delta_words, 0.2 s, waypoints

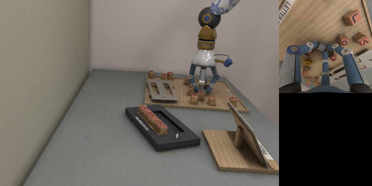R 242 316 1016, 1 100 -1, -95 1 -32, 25, tips 0 -34 146, 12 7 146, -12 7 147. Base. Camera 347, 2 32 95, 100 -6 0

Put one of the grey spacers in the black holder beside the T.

R right 0 close 10t500508500i496498500m503498500 B500500500
